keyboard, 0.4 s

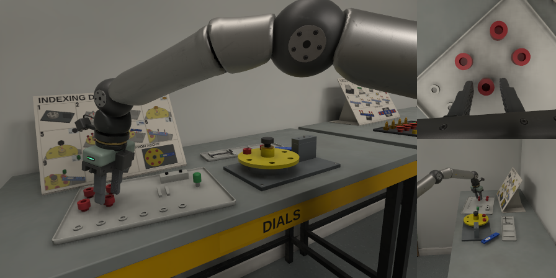R -247 225 497, -25 97 8, 31 0 95, 40. Camera 260, -1 22 98, 100 6 0

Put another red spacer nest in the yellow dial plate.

> f6
